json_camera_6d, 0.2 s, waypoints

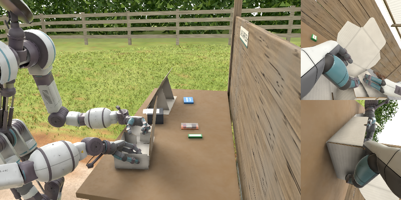R -68 290 1253, 87 48 9, 10 -35 93, 27, tips 22 35 152, 30 85 154, 6 81 154. L -81 182 1456, -3 50 -87, -97 20 15, 57, tips 27 -22 153, 30 -99 155, 7 -99 155. Base. Camera 758, -3 -94 -34
{"right": {"position": [-0.068, 0.290, 1.253], "rotation": [-0.479, 0.805, 0.349, 0.097, -0.347, 0.933], "gripper": 0.027, "thumb": [0.022, 0.035, 0.152], "index": [0.030, 0.085, 0.154], "middle": [0.006, 0.081, 0.154]}, "left": {"position": [-0.081, 0.182, 1.456], "rotation": [-0.244, -0.844, -0.478, -0.969, 0.197, 0.146], "gripper": 0.057, "thumb": [0.027, -0.022, 0.153], "index": [0.030, -0.099, 0.155], "middle": [0.007, -0.099, 0.155]}, "base": [0.000, 0.000, 0.000]}

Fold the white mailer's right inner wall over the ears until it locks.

{"right": {"position": [-0.068, 0.290, 1.254], "rotation": [-0.481, 0.808, 0.340, 0.082, -0.345, 0.935], "gripper": 0.024, "thumb": [0.022, 0.037, 0.152], "index": [0.030, 0.084, 0.154], "middle": [0.006, 0.080, 0.154]}, "left": {"position": [-0.081, 0.188, 1.459], "rotation": [-0.229, -0.847, -0.479, -0.973, 0.183, 0.141], "gripper": 0.061, "thumb": [0.021, -0.018, 0.153], "index": [0.030, -0.099, 0.155], "middle": [0.005, -0.099, 0.155]}, "base": [0.000, 0.000, 0.000]}
